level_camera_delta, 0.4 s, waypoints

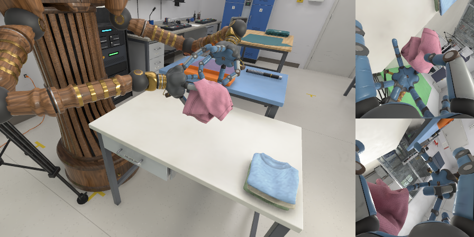R 140 300 709, 97 8 25, 3 -98 19, 195, tips 0 -141 158, 125 0 171, 0 140 161, -110 0 179. L 167 280 712, -40 57 -71, 87 0 -49, 75, tips 0 47 179, 146 0 158, 0 -47 179, -146 0 158. Base. Camera 1231, 4 57 82, 100 -6 0

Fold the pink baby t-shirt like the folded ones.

R500500500t500499500i500500500m500500500r500500500 L478531461500500500501t500500500i500500500m500500500r501500500 B500500500
